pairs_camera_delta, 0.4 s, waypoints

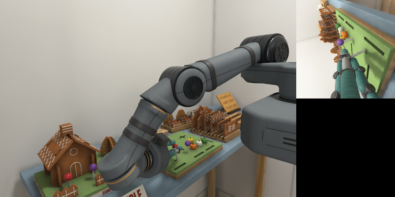R 91 170 688, 52 6 85, 36 89 -29, 20. Base. Camera 381, -4 -98 -19

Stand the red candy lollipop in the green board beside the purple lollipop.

position x=+0 y=+10 z=+2 rotation rx=-0.1 ry=-0.1 rz=+0.0 grip=-6
